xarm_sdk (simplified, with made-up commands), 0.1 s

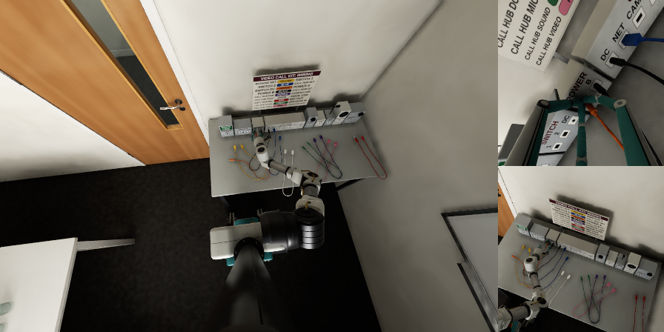R 756 -157 58, 90 1 -43, -43 0 -90, 0, tips 0 0 198, 7 6 200, -7 6 200. Base. Camera 29 -15 1203, 36 -4 -93, -13 -99 0
arm.set_servo_cartesian([756.4, -156.8, 58.2, -115.7, 0.0, -89.6])
arm.set_gripper_position(0)
arm.move_thumb(0.0, 0.3, 198.5)
arm.move_index(7.4, 6.1, 200.0)
arm.move_middle(-7.1, 6.1, 200.1)
base.move(0.0, 0.0, 0.0)

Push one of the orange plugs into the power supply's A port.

arm.set_servo_cartesian([766.3, -156.9, 61.0, -115.5, 0.1, -89.7])
arm.move_thumb(0.0, -2.9, 199.9)
arm.move_index(4.0, 2.4, 199.5)
arm.move_middle(-2.1, 1.1, 199.1)
base.move(0.0, 0.2, 0.0)
